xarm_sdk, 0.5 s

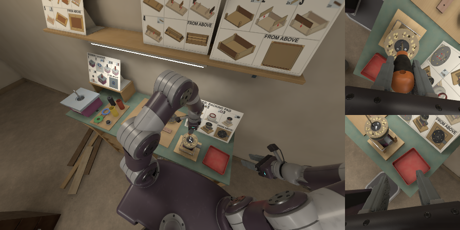R 324 -247 376, 33 47 -82, 81 -58 -1, 50. L 403 82 326, 1 0 -100, 92 39 1, 33. Base. Camera 9 29 977, 55 25 -80, 42 -91 0
right.set_servo_cartesian([324.3, -247.2, 376.0, -179.4, -35.1, 54.2])
right.set_gripper_position(455)
left.set_servo_cartesian([402.6, 81.6, 325.8, 179.3, 0.1, 112.7])
left.set_gripper_position(297)
base.move(0.0, 0.0, 0.0)

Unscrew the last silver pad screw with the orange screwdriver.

right.set_servo_cartesian([324.3, -246.9, 376.1, -179.4, -35.1, 54.2])
left.set_servo_cartesian([401.0, 82.0, 325.1, 180.2, 0.6, 175.2])
left.set_gripper_position(3)
base.move(0.0, -0.2, 0.0)
